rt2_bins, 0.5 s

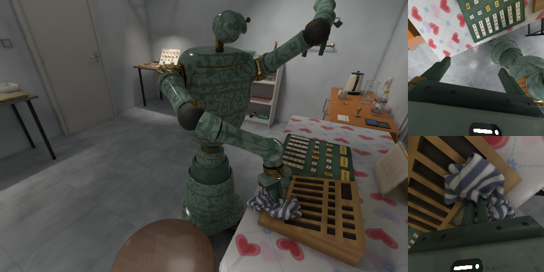R 567 4 811, 21 15 -96, -5 -98 -17, 8. L 165 504 1253, 0 0 -100, 0 -100 0, 110. Base. Camera 938 -457 1369, -80 35 -48, 41 91 -1

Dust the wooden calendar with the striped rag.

0 128 128 129 128 128 128 243 128 128 128 128 128 128 0 128 128 128
